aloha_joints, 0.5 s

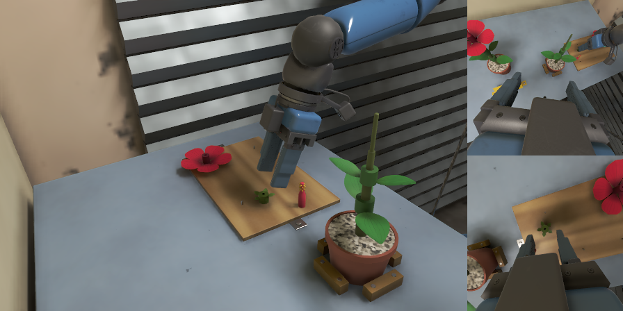R joints 1 14 74 -7 -68 20, 590 -245 63, 33 -11 -94, -33 -94 0, 46. L joints -3 1 116 27 -82 -36, 536 91 258, 51 -48 -72, -69 -73 0, 94. Torso joints 785. Base. Camera 958 144 411, -51 -70 -50, -78 63 -7
[-0.051, 0.019, 2.023, 0.475, -1.423, -0.626, 1.00, 0.011, 0.238, 1.286, -0.116, -1.190, 0.348, 0.49, 0.785, 0.000, 0.000, 0.000]

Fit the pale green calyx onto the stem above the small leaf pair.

[-0.052, 0.019, 2.022, 0.475, -1.423, -0.626, 1.00, 0.018, 0.273, 1.191, -0.116, -1.131, 0.348, 0.49, 0.785, 0.000, 0.000, 0.000]
